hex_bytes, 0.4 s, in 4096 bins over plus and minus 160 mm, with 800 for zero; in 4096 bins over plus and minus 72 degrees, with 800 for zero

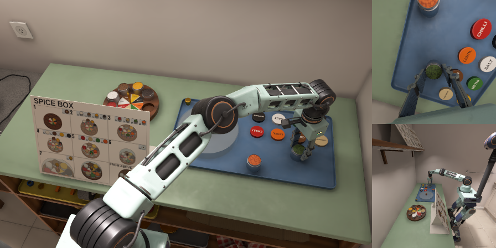R 348 993 646, 1 100 0, -41 1 91, 48. Base. Camera 1043, -4 79 61, 100 6 0

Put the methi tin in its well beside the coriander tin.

8B68B164F800800800B82800800800
